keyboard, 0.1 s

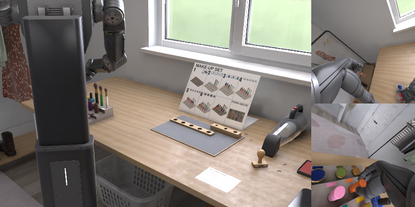R -450 654 1804, 0 100 0, -100 0 1, 14, tips 13 24 104, 21 50 106, 5 52 105, -9 36 47, -18 35 43. L -488 160 1830, 0 100 0, 13 0 -99, 81, tips 13 10 103, 18 -89 104, 3 -90 105, -11 -90 102, -24 -88 86. Base. Camera 1511, 0 36 93, 100 0 0

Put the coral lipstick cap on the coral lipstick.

R> f2 x14
